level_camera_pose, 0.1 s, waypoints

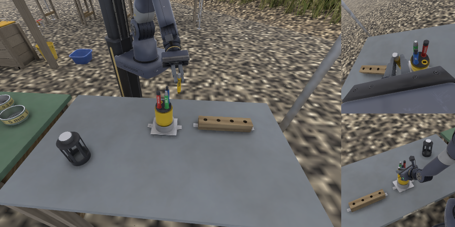R 30 349 568, 16 53 -84, -98 1 -18, 14. Base. Camera 582, -1 69 73, 100 1 0
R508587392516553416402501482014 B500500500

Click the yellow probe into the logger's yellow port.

R488584392515553416401501483000
